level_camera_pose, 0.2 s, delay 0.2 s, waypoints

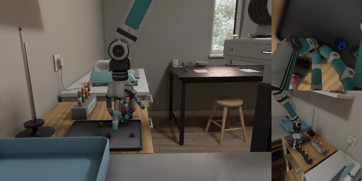R -58 287 725, 0 100 0, -90 0 44, 9, tips 0 -12 146, 108 -35 133, 8 10 147, -8 10 147, -113 -36 129. Base. Camera 313, 0 24 97, 100 2 0
R486572431500600500410500544009t500500500i500500500m500500500r500500500l500500500 B500500500

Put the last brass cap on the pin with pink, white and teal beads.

R488572429500600500410500544009i503499497r500500499 B499500500
